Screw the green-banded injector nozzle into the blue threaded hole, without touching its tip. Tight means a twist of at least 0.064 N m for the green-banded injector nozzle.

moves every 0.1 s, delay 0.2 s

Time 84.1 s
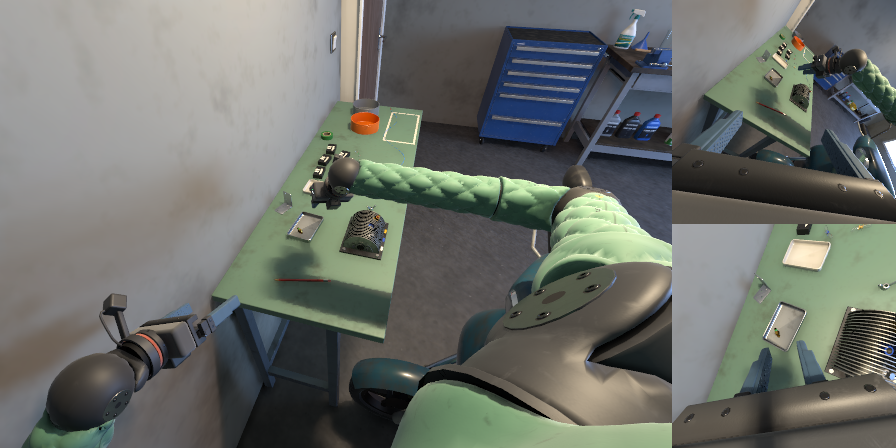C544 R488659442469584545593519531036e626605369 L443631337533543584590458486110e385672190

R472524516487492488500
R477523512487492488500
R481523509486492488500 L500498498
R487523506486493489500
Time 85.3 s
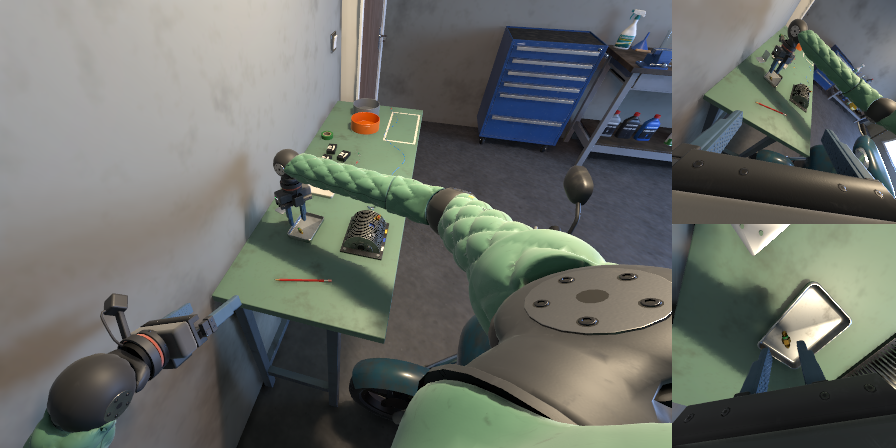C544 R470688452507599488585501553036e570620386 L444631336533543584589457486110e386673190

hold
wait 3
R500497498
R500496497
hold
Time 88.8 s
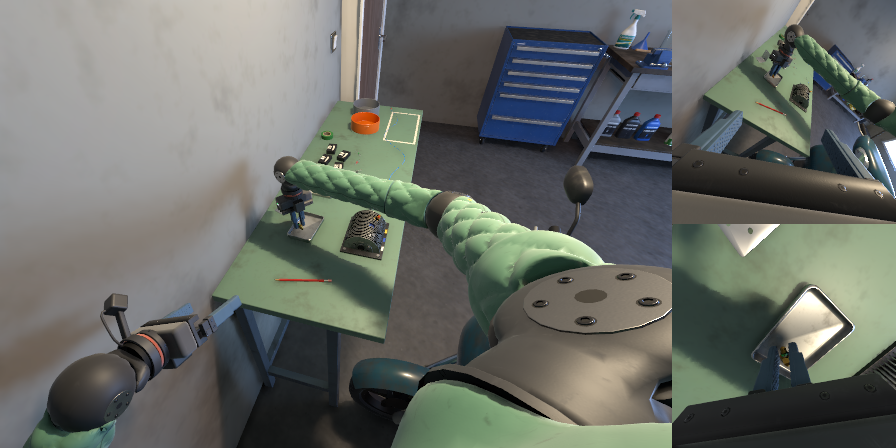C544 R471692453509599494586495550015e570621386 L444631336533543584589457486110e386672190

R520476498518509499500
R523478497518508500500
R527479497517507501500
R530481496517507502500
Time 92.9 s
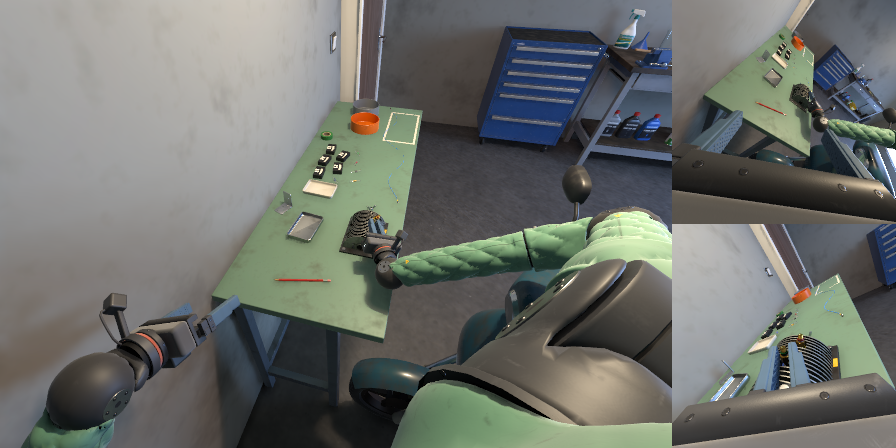C544 R533679445487502599594532511014e639607356 L443631337533543584589458486110e384672191

R499500499498506500500
R499499499496510501500
R500499499494514502500
R500499499494516502500
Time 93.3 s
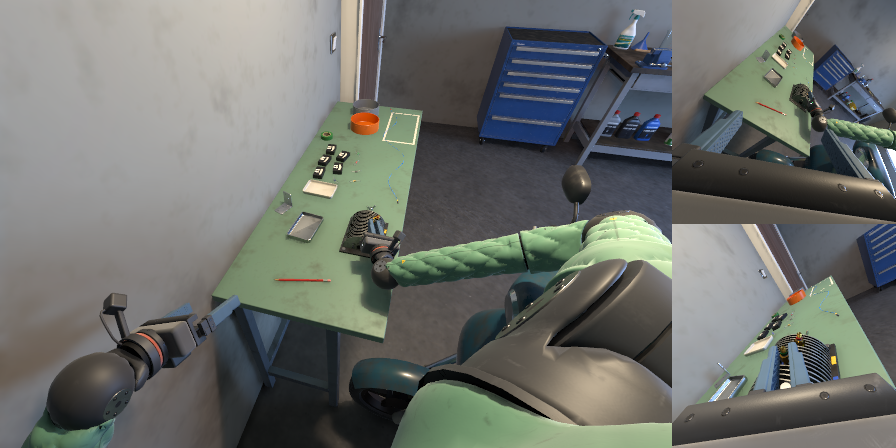C544 R533680445492503600594532506014e637610356 L443631337533543584589458486110e384672191

R500499499494517502500
R500498499494517502500
R500498499494517502500
R500498499495516502500
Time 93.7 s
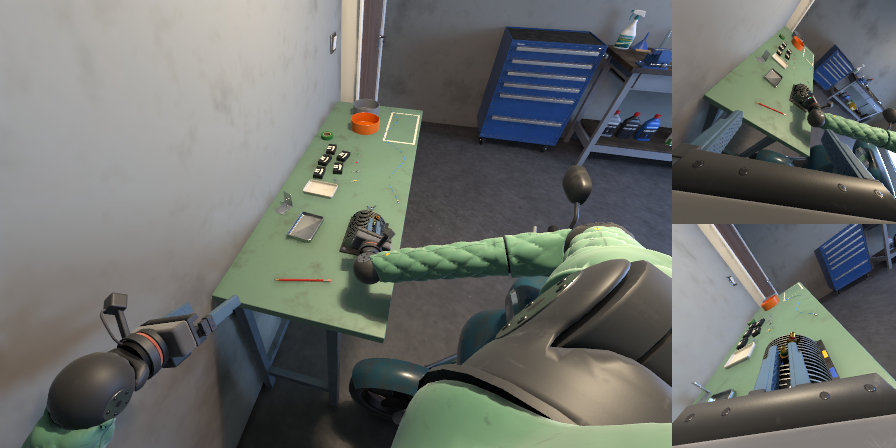C544 R534680445520514597591534477014e632617356 L444631337533543584589457486110e385672191

R500497499496514502500e480517504
R500496499497510501500
R500496499499505501500
hold
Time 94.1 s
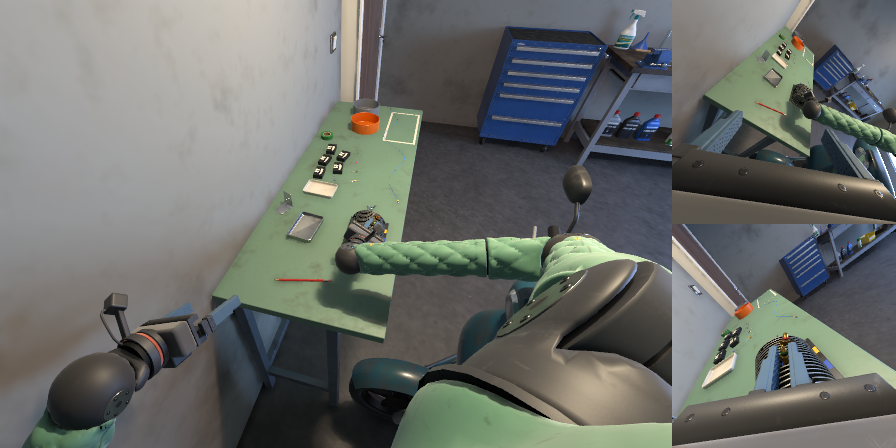C544 R534680445541522588582533454014e625625356 L444631337533543584589457486110e385672191

R501496499
hold
hold
R500496499501501499515
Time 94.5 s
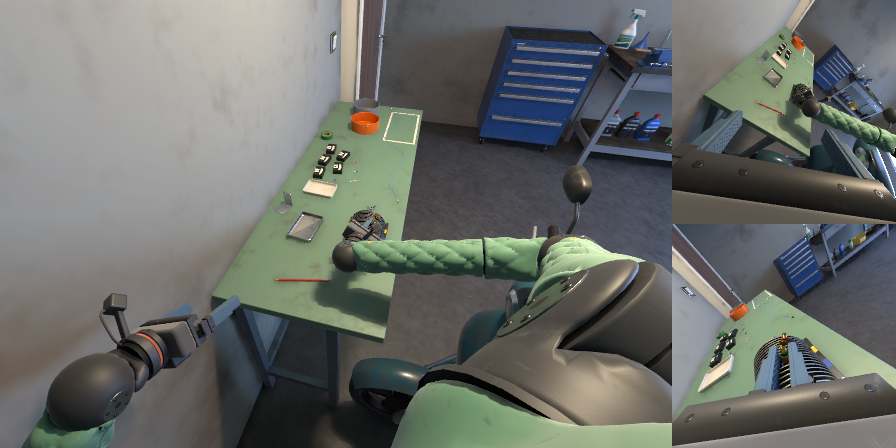C544 R534680445543524587581533451014e623626357 L444631337533543584589458486110e385672190

hold
R500497498500500500500
R500499498
hold
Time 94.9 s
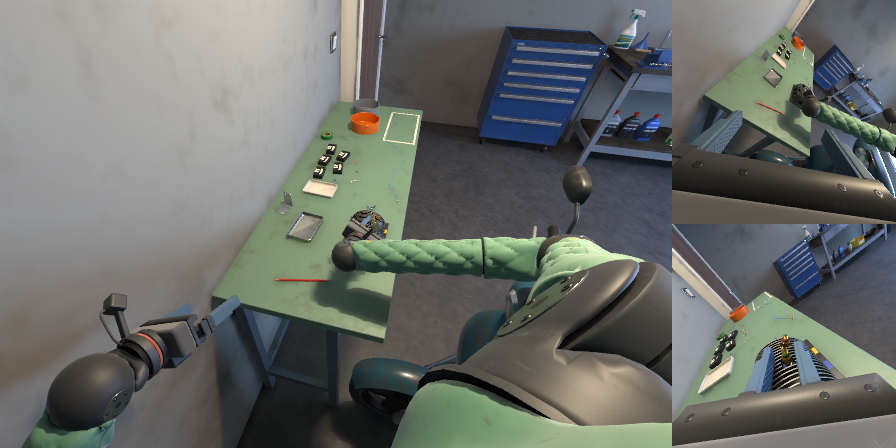C544 R534680445544523587581533451029e623627357 L444631337533543584589457486110e385672191

R500497499497499502500
R501496498493497505500
R501496498489495507500
R501496498486494508500
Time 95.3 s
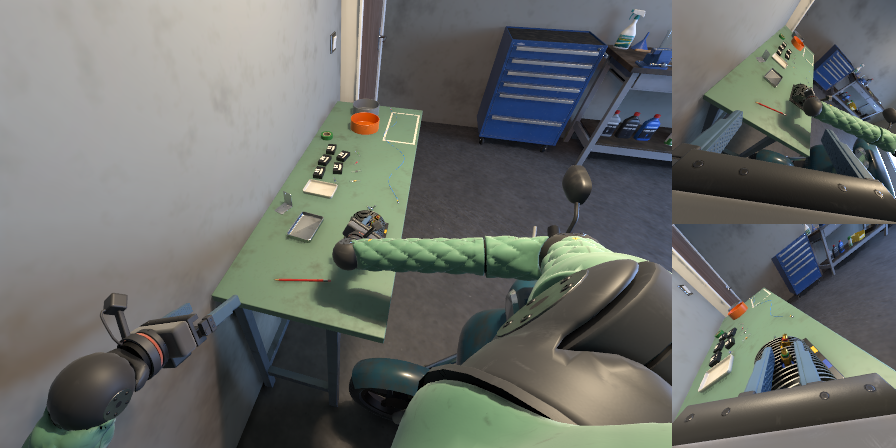C544 R534679445542527587581533451029e624626357 L444631337533543584589457486110e385672191

R501495498485494509500
R500496498485494509500
R499497499485494509500
R500497499485494509500
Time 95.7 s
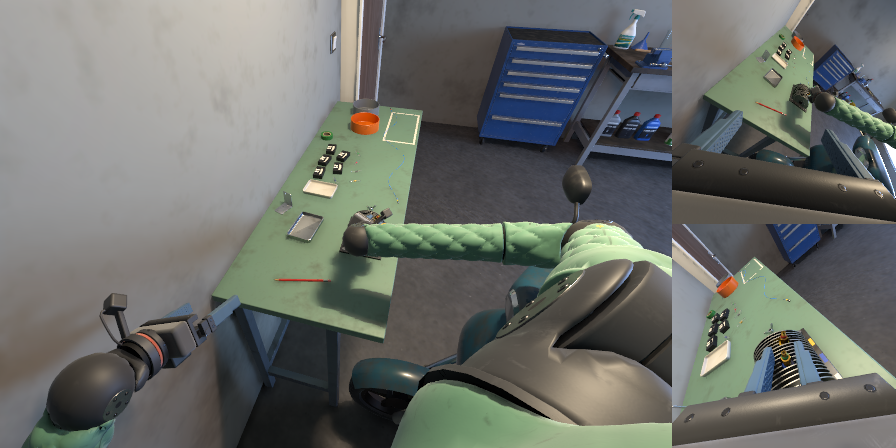C544 R535679445531546583581533451029e631617357 L444631337533543584589458486110e385672191

R500497498486494509500
R500498498486493509500
R499499498486492508500
R500498499486491508500
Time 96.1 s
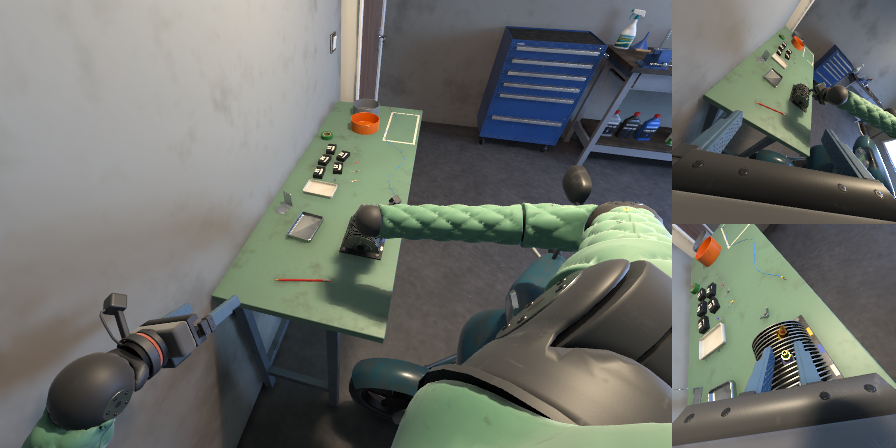C544 R534678444514569571581533451029e637606358 L443631337533543584589457486110e384672191

R499499499486490508500
R499499498487488507500
R499500498488486507500
R500501499488485506500
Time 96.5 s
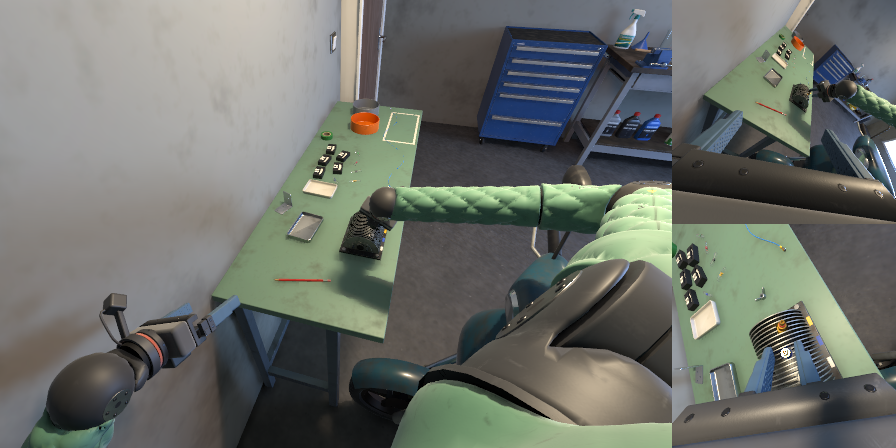C544 R534679445499582558583533455029e642595359 L443631337533543584589458486110e384672191

R499501499488484505500
R498501499489483504500
R498502498490481504500
R499502498490481503500
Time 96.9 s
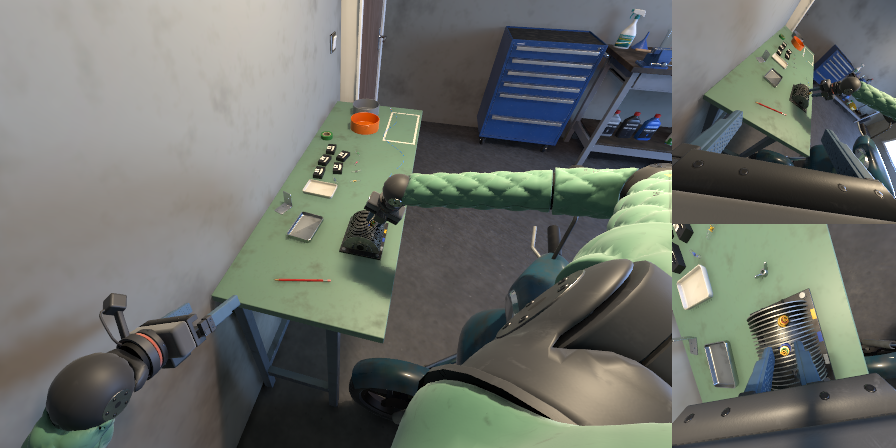C544 R533680445478590537589534470029e645586359 L443631337533543584589458486110e384672191

R499502499491482501500
R499502499493484500500
R499501498495488500500
R499500498497491499500
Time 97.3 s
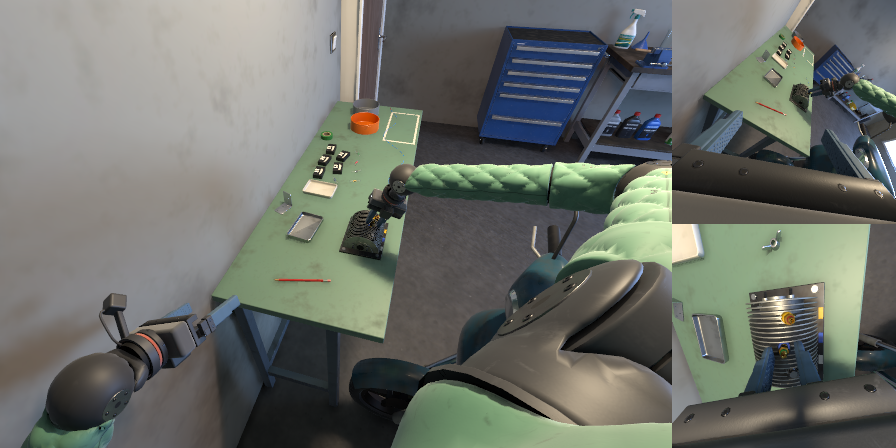C544 R533682445468593516594534491029e643586361 L443631337533543584589458486110e384672190

R499498499498495499500
hold
hold
R500499498
